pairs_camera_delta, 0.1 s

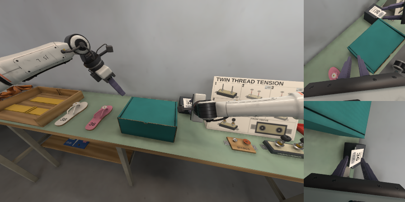R 239 32 617, 16 0 99, 11 -99 -1, 50. L -166 -49 543, 35 56 75, 66 42 -62, 24. Base. Head 4 34. Camera 469, 0 -82 -57

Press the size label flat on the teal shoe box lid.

R: position x=+1 y=-3 z=+5 rotation rx=+0.0 ry=-0.1 rz=+0.0 | L: position x=+0 y=+0 z=+0 | base forward=+0 left=+0 turn_left=+0.0 | head pan=+0.2 tilt=+0.1
